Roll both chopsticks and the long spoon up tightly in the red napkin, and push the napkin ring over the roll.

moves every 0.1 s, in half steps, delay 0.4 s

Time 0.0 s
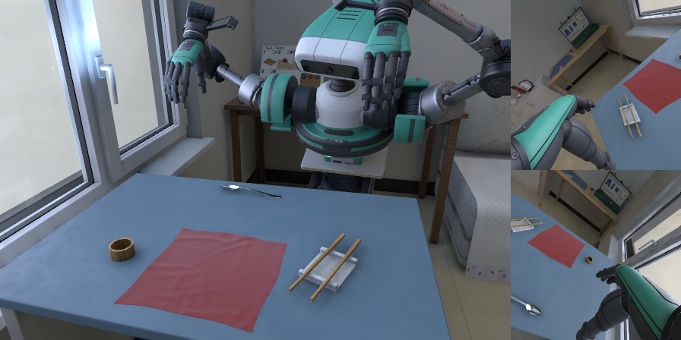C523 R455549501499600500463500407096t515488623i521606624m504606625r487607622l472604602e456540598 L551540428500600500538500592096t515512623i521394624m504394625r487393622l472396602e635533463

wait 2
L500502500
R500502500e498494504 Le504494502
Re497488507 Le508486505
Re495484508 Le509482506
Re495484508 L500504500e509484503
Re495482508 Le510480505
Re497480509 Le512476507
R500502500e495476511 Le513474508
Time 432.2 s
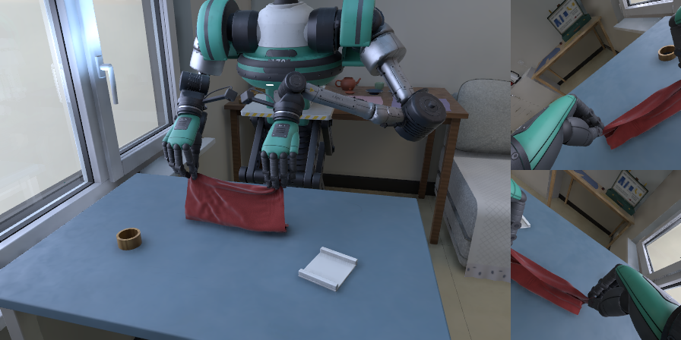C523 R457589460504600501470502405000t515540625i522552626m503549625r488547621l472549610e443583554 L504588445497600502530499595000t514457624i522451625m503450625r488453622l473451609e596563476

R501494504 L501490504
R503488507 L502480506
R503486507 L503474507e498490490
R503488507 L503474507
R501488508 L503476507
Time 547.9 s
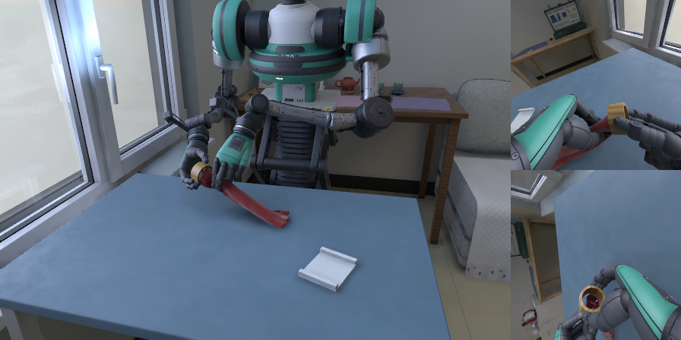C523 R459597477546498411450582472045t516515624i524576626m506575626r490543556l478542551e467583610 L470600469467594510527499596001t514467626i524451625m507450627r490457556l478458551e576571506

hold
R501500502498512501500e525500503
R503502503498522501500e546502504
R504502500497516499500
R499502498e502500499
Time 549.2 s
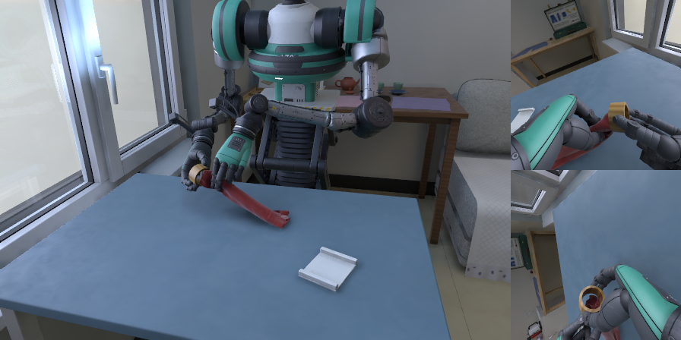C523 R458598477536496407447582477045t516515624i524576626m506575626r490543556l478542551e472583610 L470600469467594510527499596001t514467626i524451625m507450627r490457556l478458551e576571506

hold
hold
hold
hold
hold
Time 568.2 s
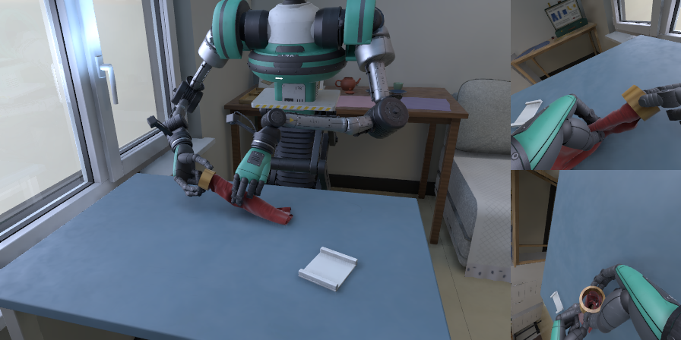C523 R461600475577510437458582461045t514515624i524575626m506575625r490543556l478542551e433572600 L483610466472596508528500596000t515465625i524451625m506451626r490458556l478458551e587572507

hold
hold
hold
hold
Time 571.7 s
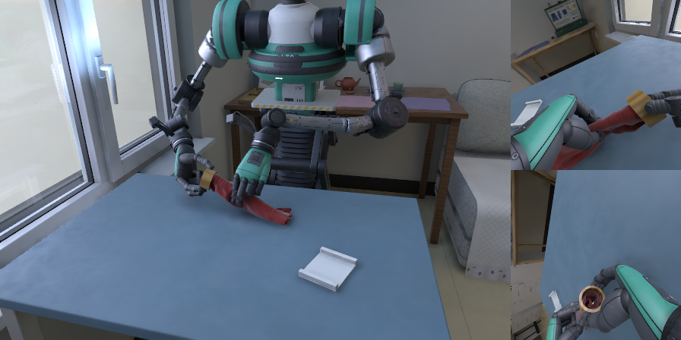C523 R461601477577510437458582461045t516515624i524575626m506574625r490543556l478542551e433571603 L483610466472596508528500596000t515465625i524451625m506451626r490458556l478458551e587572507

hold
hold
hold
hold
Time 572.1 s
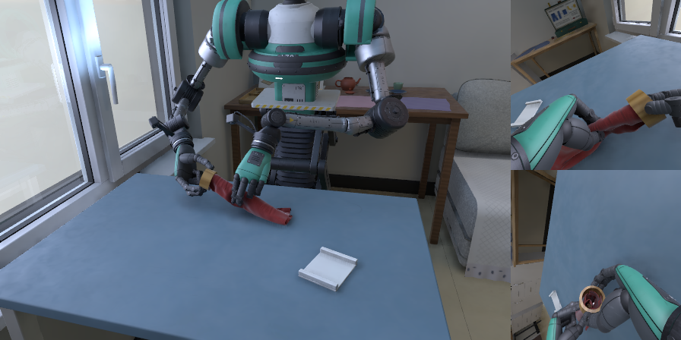C523 R461601477577510437458582461045t515515624i524575625m506575625r490543556l478542551e433571603 L483610466472596508528500596000t515465625i524451625m506451626r490458556l478458551e587572507

hold
hold
hold
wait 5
Rt502519497
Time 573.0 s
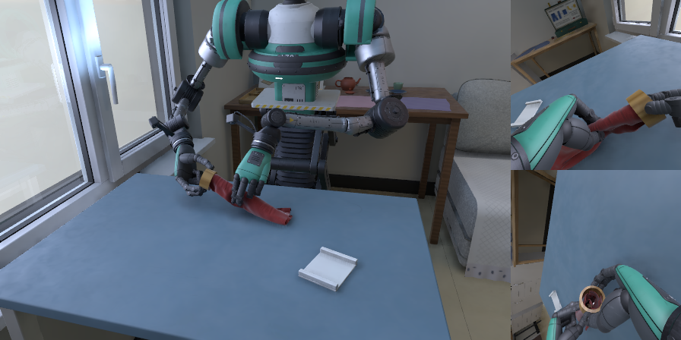C523 R461601477577510437458582461045t515515624i524575625m506575625r490543556l478542551e433571603 L483610466472596508528500596000t515465625i524451625m506451626r490458556l478458551e587572507

hold
hold
hold
hold
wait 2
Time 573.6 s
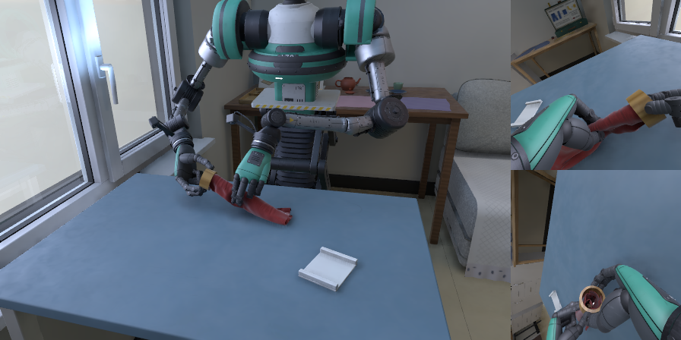C523 R461601477577510437458582461045t515515624i524575625m506575625r490543556l478542551e433571603 L483610466472596508528500596000t515465625i524451625m506451626r490458556l478458551e587572507

hold
hold
hold
hold
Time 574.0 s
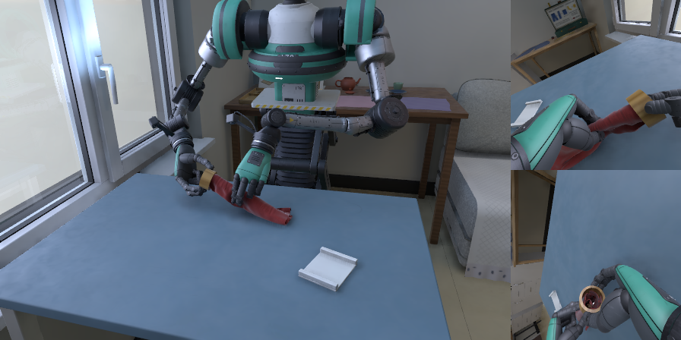C523 R461601477577510437458582461045t515515624i524575625m506575625r490543556l478542551e433571603 L483610466472596508528500596000t515465625i524451625m506451626r490458556l478458551e587572507

hold
hold
hold
hold
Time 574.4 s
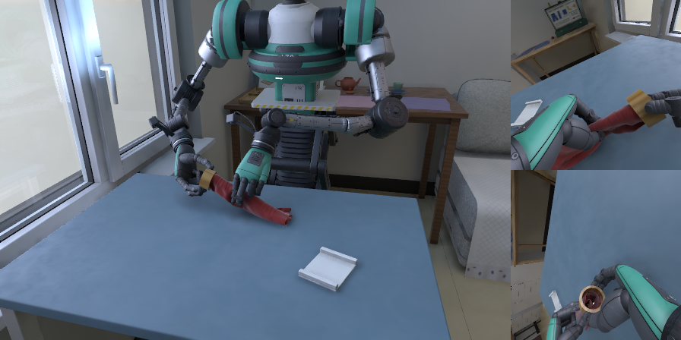C523 R461601477577510437458582461045t515515624i524575625m506575625r490543556l478542551e433571603 L483610466472596508528500596000t515465625i524451625m506451626r490458556l478458551e587572507

hold
hold
hold
R502502506
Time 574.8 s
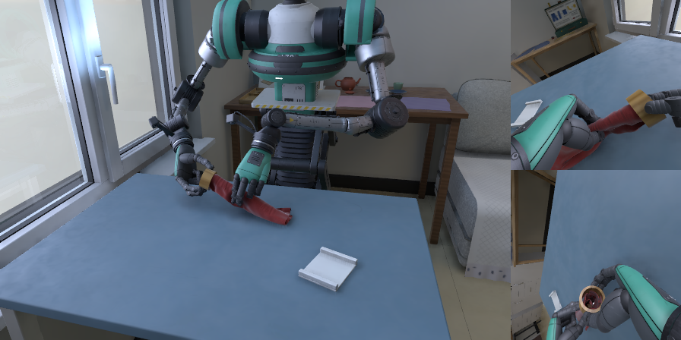C523 R461601477577510437458582461045t515515624i524575625m506575625r490543556l478542551e433571603 L483610466472596508528500596000t515465625i524451625m506451626r490458556l478458551e587572507

R504506509
R507506508
R511504502
R514504497
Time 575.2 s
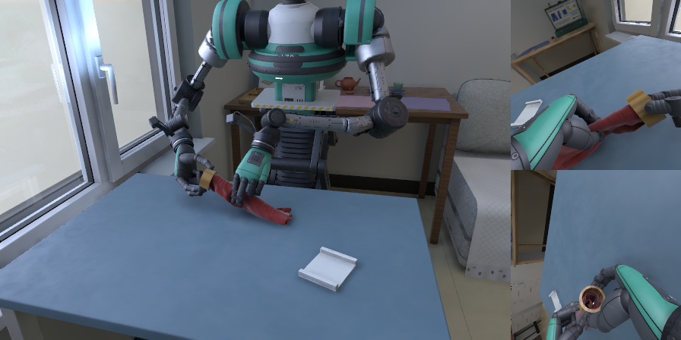C523 R461601477577510437458582461045t515515624i524575625m506575625r490543556l478542551e433571603 L483610466472596508528500596000t515465625i524451625m506451626r490458556l478458551e587572507

R513502495
hold
hold
hold
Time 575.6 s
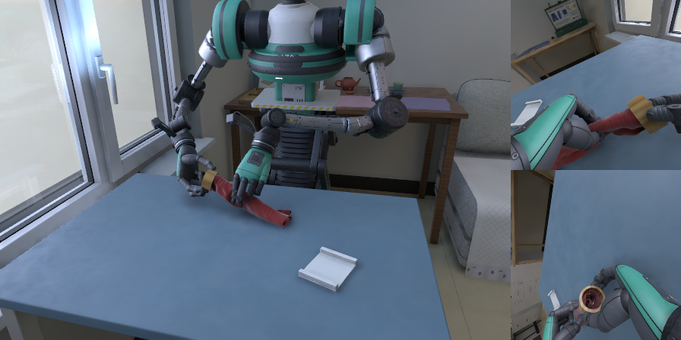C523 R463603479577510437458582461045t515515624i524575625m506575625r490543556l478542551e434572604 L483610466472596508528500596000t515465625i524451625m506451626r490458556l478458551e587572507

hold
hold
hold
hold
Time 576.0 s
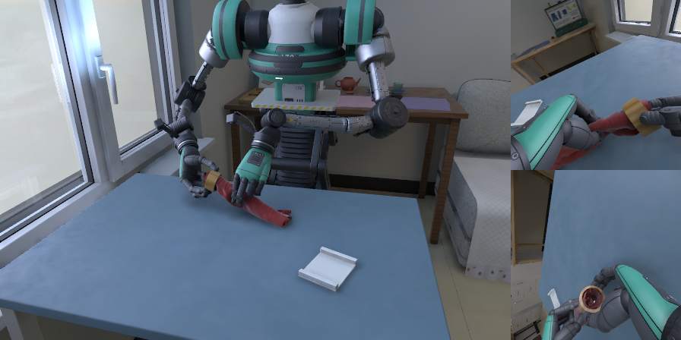C523 R464603478577510437458582461045t515515624i524575625m506575625r490543556l478542551e435573603 L483610466472596508528500596000t515465625i524451625m506451626r490458556l478458551e587572507

hold
hold
hold
hold
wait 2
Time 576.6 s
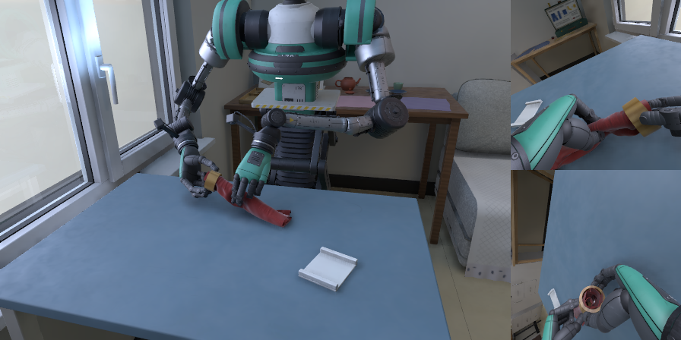C523 R464603478577510437458582461045t515515624i524575625m506575625r490543556l478542551e435573603 L483610466472596508528500596000t515465625i524451625m506451626r490458556l478458551e587572507

hold
hold
hold
hold
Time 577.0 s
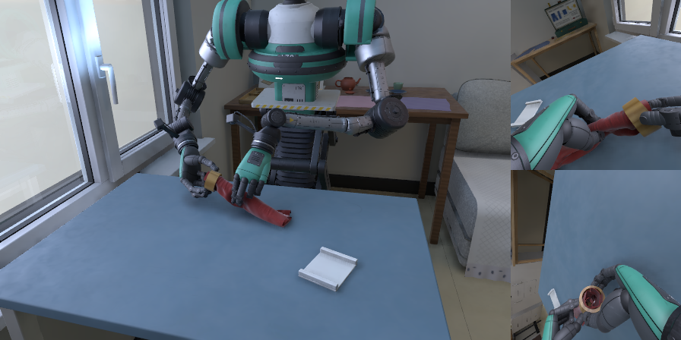C523 R464603478577510437458582461045t515515624i524575625m506575625r490543556l478542551e435573603 L483610466472596508528500596000t515465625i524451625m506451626r490458556l478458551e587572507

hold
hold
hold
hold
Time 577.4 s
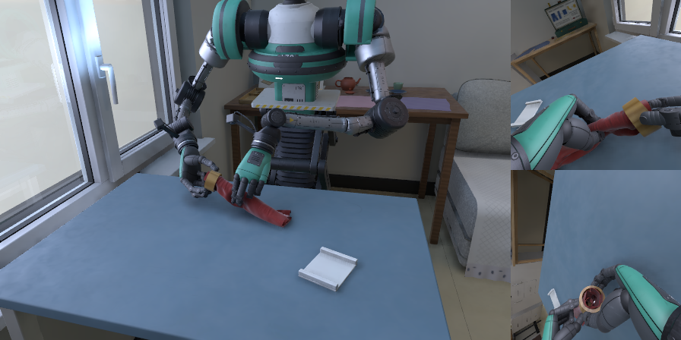C523 R464603478577510437458582461045t515515624i524575625m506575625r490543556l478542551e435573603 L483610466472596508528500596000t515465625i524451625m506451626r490458556l478458551e587572507

hold
hold
hold
hold
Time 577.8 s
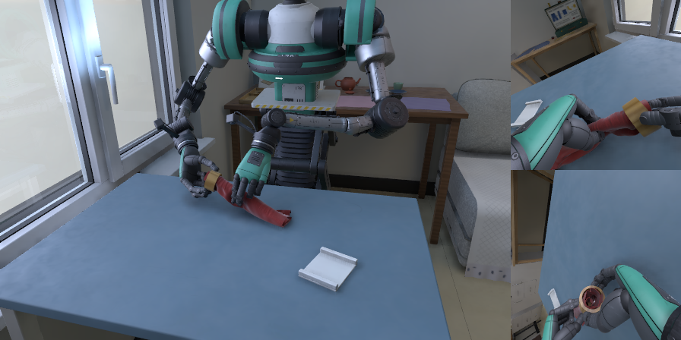C523 R464603478577510437458582461045t515515624i524575625m506575625r490543556l478542551e435573603 L483610466472596508528500596000t515465625i524451625m506451626r490458556l478458551e587572507

hold
hold
hold
hold
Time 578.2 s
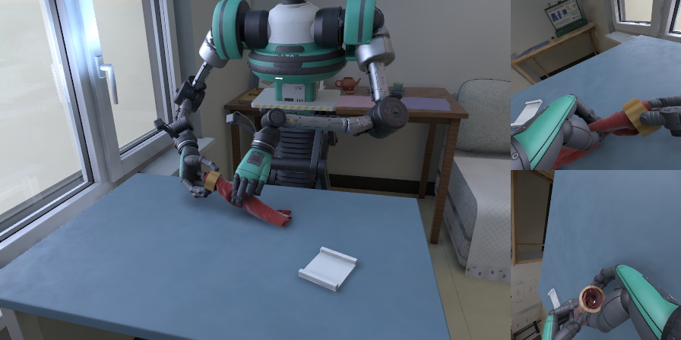C523 R464603478577510437458582461045t515515624i524575625m506575625r490543556l478542551e435573603 L483610466472596508528500596000t515465625i524451625m506451626r490458556l478458551e587572507

hold
hold
hold
hold
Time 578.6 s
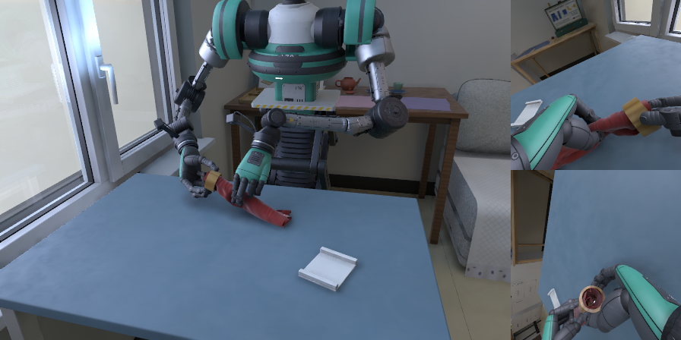C523 R464603478577510437458582461045t515515624i524575625m506575625r490543556l478542551e435573603 L483610466472596508528500596000t515465625i524451625m506451626r490458556l478458551e587572507

hold
hold
hold
hold
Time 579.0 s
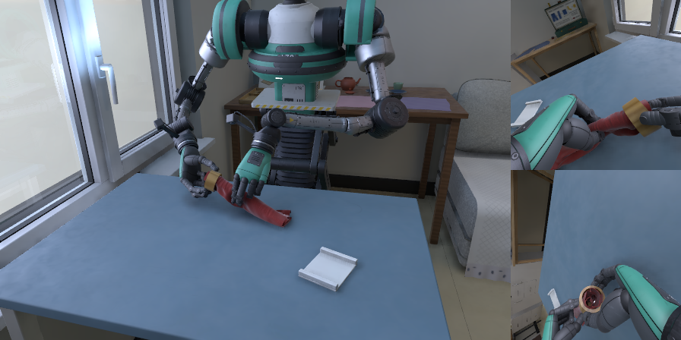C523 R464603478577510437458582461045t515515624i524575625m506575625r490543556l478542551e435573603 L483610466472596508528500596000t515465625i524451625m506451626r490458556l478458551e587572507

hold
hold
hold
hold
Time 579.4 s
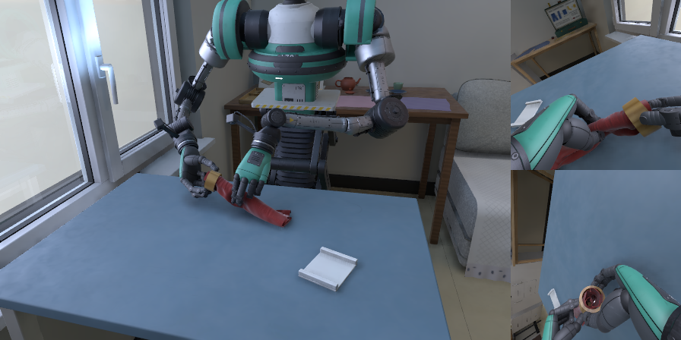C523 R464603478577510437458582461045t515515624i524575625m506575625r490543556l478542551e435573603 L483610466472596508528500596000t515465625i524451625m506451626r490458556l478458551e587572507

hold
hold
hold
hold
hold
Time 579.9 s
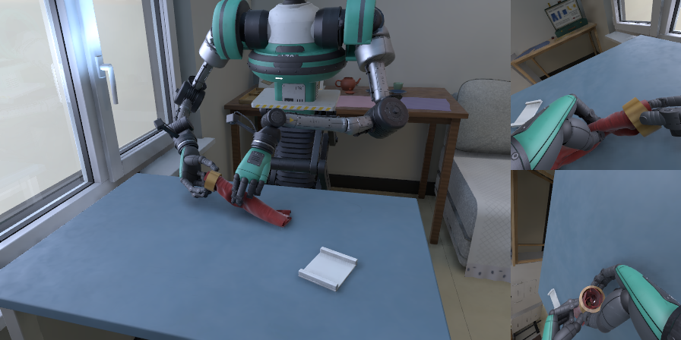C523 R464603478577510437458582461045t515515624i524575625m506575625r490543556l478542551e435573603 L483610466472596508528500596000t515465625i524451625m506451626r490458556l478458551e587572507

Rt503519497m499490497
hold
hold
hold
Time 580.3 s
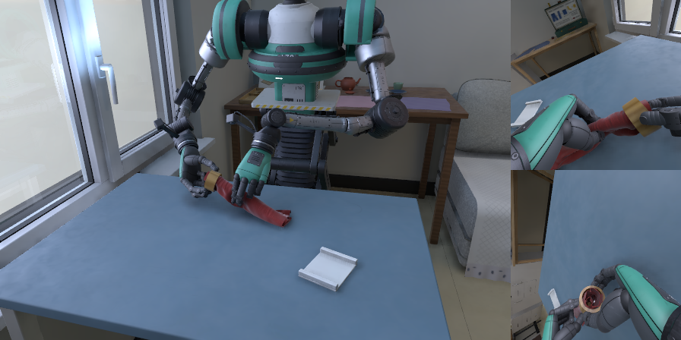C523 R464603478577510437458582461045t515515624i524575625m506575625r490543556l478542551e435573603 L483610466472596508528500596000t515465625i524451625m506451626r490458556l478458551e587572507

hold
R501504502t500519497
R501506504
R505506502
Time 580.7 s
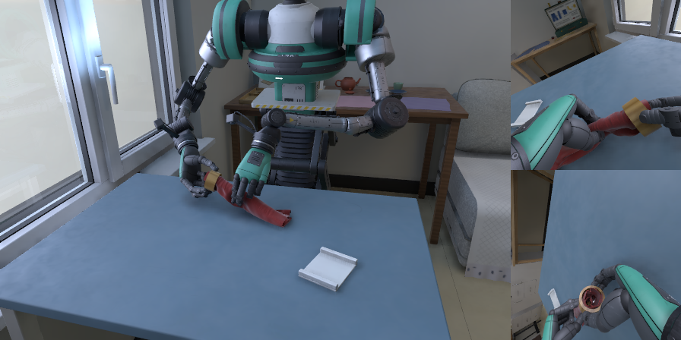C523 R464603478577510437458582461045t517515624i524576625m506574625r490543556l478542551e435573603 L483610466472596508528500596000t515465625i524451625m506451626r490458556l478458551e587572507

R508502499
R510502498
R510502498t499519497i499492499
hold
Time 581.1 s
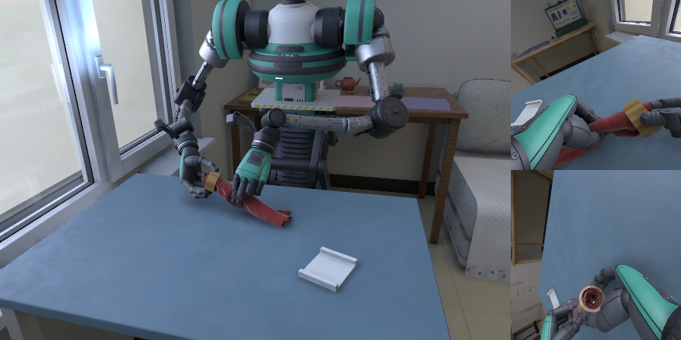C523 R465604478577510437458582461045t517515624i524575625m506574625r490543556l478542551e435573604 L483610466472596508528500596000t515465625i524451625m506451626r490458556l478458551e587572507

hold
hold
hold
R504498499 L502496499
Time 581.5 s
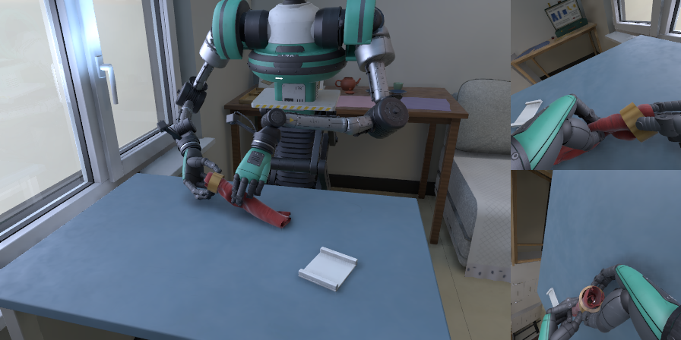C523 R467605478577510437458582461045t516515624i524575625m506574625r490543556l478542551e436574603 L483610466472596508528500596000t515465625i524451625m506451626r490458556l478458551e587572507

R507498497 L502494499
R510498498 L500494500
R510498498 L500494500
R510498498 L500492500
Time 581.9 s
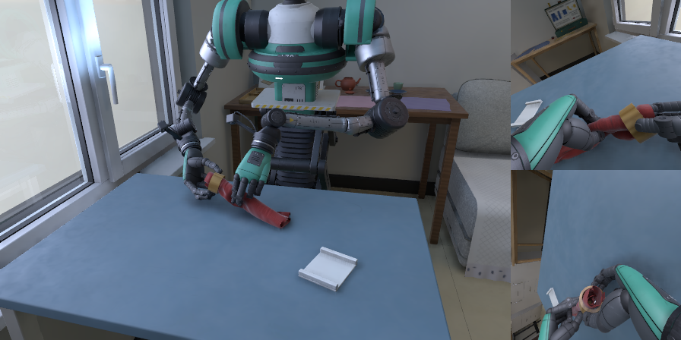C523 R467604478577510437458582461045t516515624i524575625m506574625r490543556l478542551e437574603 L483610466472596508528500596000t515465625i524451625m506451626r490458556l478458551e587572507

R509496496 L500494500
L500496500
hold
R501500502
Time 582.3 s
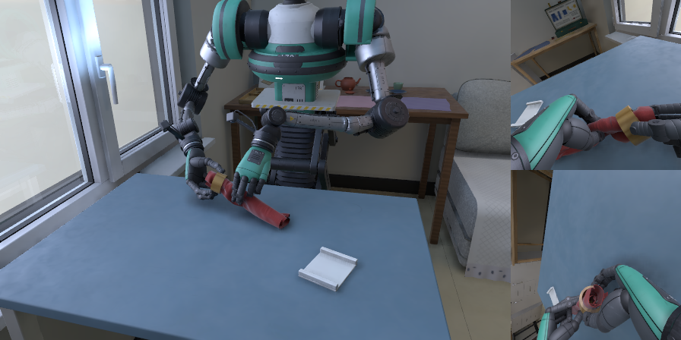C523 R469604477577510437458582461045t516515624i524575625m506574625r490543556l478542551e438575603 L483608466472596508528500596000t515465625i524451625m506451626r490458556l478458551e587571507

hold
hold
hold
hold
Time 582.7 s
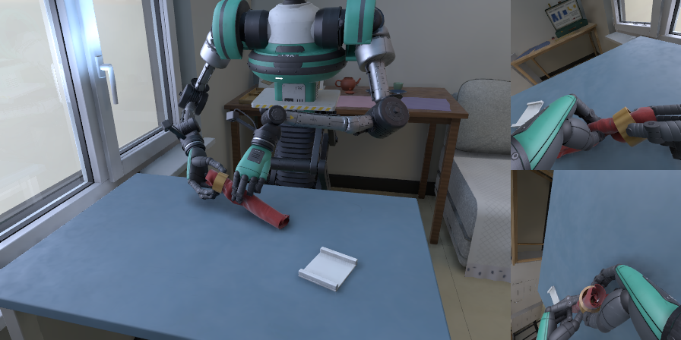C523 R470604477577510437458582461045t516515624i524575625m506574625r490543556l478542551e438575602 L483608466472596508528500596000t515465625i524451625m506451626r490458556l478458551e587571507

R506500498
R511500494t499519497m501490498
R512500493e501502491
R511500494
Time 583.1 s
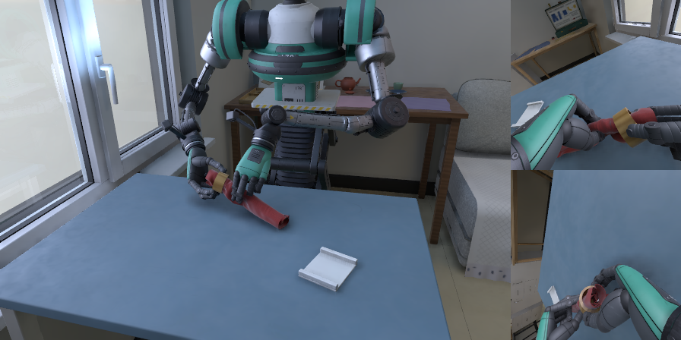C523 R470604477577510437458582461045t516515624i524575625m506574625r490543556l478542551e438575603 L483608465472596508528500596000t515465625i524451625m506451626r490458556l478458551e587571507

R505500496
hold
hold
hold
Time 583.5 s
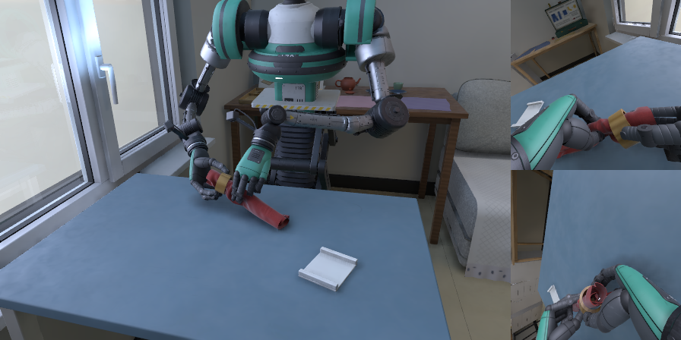C523 R472604476577510437458582461045t514515624i524575625m507575626r490543556l478542551e439576601 L483608465472596508528500596000t515465625i524451625m506451626r490458556l478458551e587571507

Lt502484495m499507496
Lt501495498i501496501m500496500r500500502l501501501
Rt502518497m499489497 Lt500517500i503474503m501475501r500501504l501503503
Lt500531499i500460501m500465500r500501506l501502507
Lt500533500i501463500m500464499r500501504
Rt502519497i499490498 Li498479497
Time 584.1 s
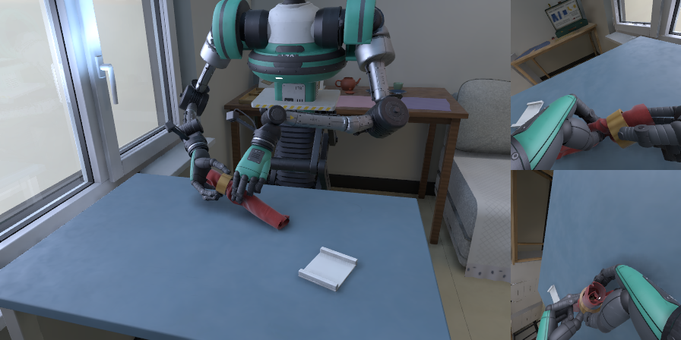C523 R472604476577510437458582461045t514515624i524575625m507575626r490543556l478542551e439576601 L483608466472596508528500596000t515465625i524451625m506450626r490458556l478458551e587571507

Lt500508499i499490497r500500502l500500502
hold
L501498502501500502500i499497499r500500502l500500501
L501496508506500515500r500500502
